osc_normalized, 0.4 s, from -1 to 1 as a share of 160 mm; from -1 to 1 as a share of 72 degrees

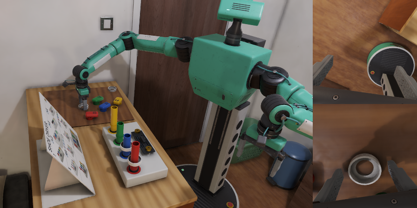R 505 -615 31, -2 0 -100, -25 -97 0, 80. L 454 396 280, 0 1 -100, 0 -100 -1, 110. Base. Camera 1187 579 833, -65 -58 -49, -71 70 11

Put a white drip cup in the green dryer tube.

[-0.003, 0.002, -0.027, 0.000, 0.000, 0.000, -0.45, 0.000, 0.000, 0.000, 0.000, 0.000, 0.000, -1.00, 0.000, 0.000, 0.000]
